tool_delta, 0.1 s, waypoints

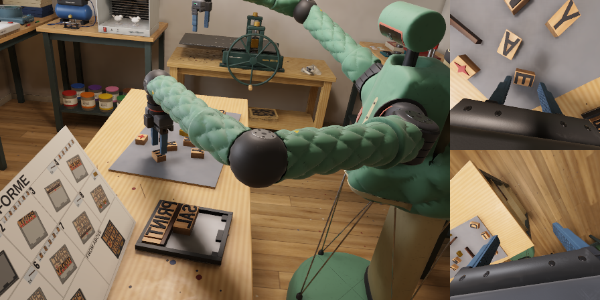R -84 353 1815, 0 100 0, 39 0 92, 110. L -166 593 1081, 0 100 0, 55 0 -83, 55. Base. Camera 652, 4 48 88, 100 -8 0

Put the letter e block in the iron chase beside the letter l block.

R500500500500500498500 L499499505 B500500500
